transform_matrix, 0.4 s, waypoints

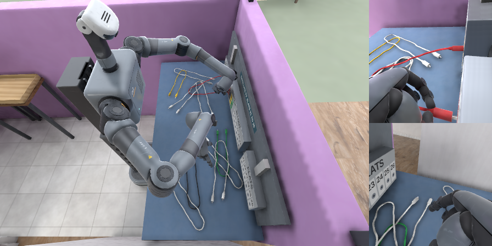R 471 -241 143, 42 0 -91, -17 -98 -8, 71, tips 17 -13 122, 29 105 124, 6 44 75, -13 40 66. L 615 260 64, 41 9 -91, 57 -80 19, 0, tips 14 -37 107, 24 -52 109, 6 -45 63, -14 -43 56. Base. Camera 368 -569 984, -3 53 -85, 100 -1 -4
right matrix: 0.894 -0.167 0.415 0.471 -0.184 -0.983 0.001 -0.241 0.408 -0.077 -0.910 0.143; gripper: 0.071; thumb: 0.017 -0.013 0.122; index: 0.029 0.105 0.124; middle: 0.006 0.044 0.075; ring: -0.013 0.040 0.066
left matrix: 0.707 0.574 0.413 0.615 0.597 -0.797 0.086 0.260 0.379 0.185 -0.907 0.064; gripper: 0.000; thumb: 0.014 -0.037 0.107; index: 0.024 -0.052 0.109; middle: 0.006 -0.045 0.063; ring: -0.014 -0.043 0.056
base: 0.000 0.000 0.000

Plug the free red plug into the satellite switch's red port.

right matrix: 0.894 -0.163 0.417 0.472 -0.180 -0.984 0.000 -0.241 0.410 -0.075 -0.909 0.142; index: 0.029 0.106 0.124
left matrix: 0.698 0.569 0.436 0.621 0.595 -0.799 0.090 0.260 0.399 0.197 -0.896 0.067; thumb: 0.020 -0.051 0.100; index: 0.023 -0.037 0.099; middle: 0.006 -0.044 0.065; ring: -0.013 -0.042 0.056
